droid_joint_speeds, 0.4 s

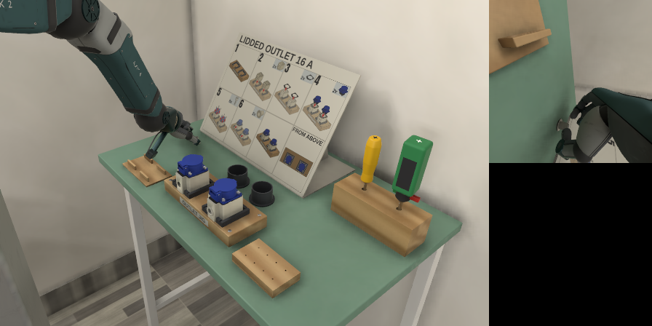R joints 44 95 54 -27 -61, 574 -520 18, 1 -74 -67, 100 1 1, 13, tips 18 27 106, 17 67 108, 6 44 74. Torso joints 838. Base. Camera -430 -175 608, 76 -37 -54, -44 -90 1

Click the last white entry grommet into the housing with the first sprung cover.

[0.02, 0.15, -0.26, 0.10, -0.01, 0.86, 0.000, 0.000, 0.000, 0.000, 0.000, 0.000, 0.000, 0.000, 0.000, 0.000, 0.000, 0.000, 0.000]
